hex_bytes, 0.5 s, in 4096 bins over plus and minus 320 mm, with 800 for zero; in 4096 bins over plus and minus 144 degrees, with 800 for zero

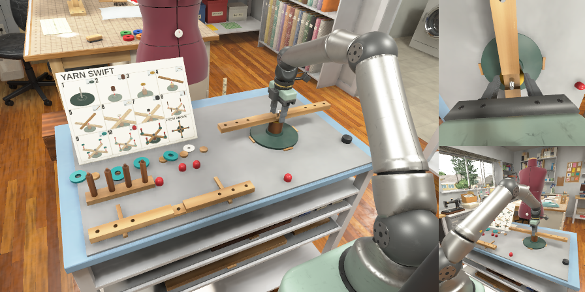R 249 614 973, 0 100 0, 41 0 -91, 52. Base. Camera 714, 3 62 78, 100 -5 0

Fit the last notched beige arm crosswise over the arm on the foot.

7DA81370A80480F800876800800800
